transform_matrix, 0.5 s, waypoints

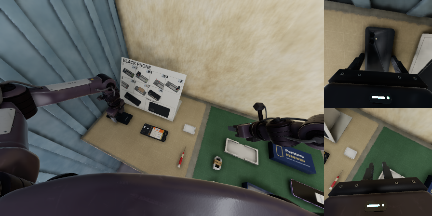R 404 -316 1007, 48 13 -87, 25 -97 0, 25. L 508 324 868, 4 12 -99, 96 -29 0, 81. Base. Head 5 54. Camera 128 6 1512, 58 5 -81, 9 -100 0
right matrix: 0.837 0.253 0.484 0.404 0.218 -0.967 0.130 -0.316 0.501 -0.003 -0.865 1.007; gripper: 0.025
left matrix: 0.290 0.956 0.036 0.508 0.948 -0.292 0.123 0.324 0.128 -0.002 -0.992 0.868; gripper: 0.081
base: 0.000 0.000 0.000
head: 0.089 0.942

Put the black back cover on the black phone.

right matrix: 0.837 0.253 0.484 0.404 0.217 -0.967 0.130 -0.316 0.501 -0.004 -0.865 1.007
left matrix: 0.289 0.957 0.035 0.507 0.949 -0.291 0.122 0.323 0.127 -0.002 -0.992 0.882; gripper: 0.070
head: 0.091 0.943
